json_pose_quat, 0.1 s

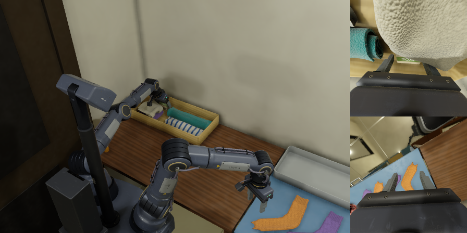R 265 -535 222, 1 0 -100, 42 91 0, 60. L 796 314 33, 44 0 -90, 0 100 1, 80. Base. Camera -607 -828 1376, 62 47 -63, 57 -82 -5
{"right": {"position": [0.265, -0.535, 0.222], "rotation": [0.003, 0.217, 0.976, 0.000], "gripper": 0.060}, "left": {"position": [0.796, 0.314, 0.033], "rotation": [0.223, 0.003, 0.975, 0.002], "gripper": 0.080}, "base": [0.000, 0.000, 0.000]}

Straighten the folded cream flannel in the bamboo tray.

{"left": {"position": [0.795, 0.315, 0.052], "rotation": [0.228, 0.003, 0.974, 0.003]}}
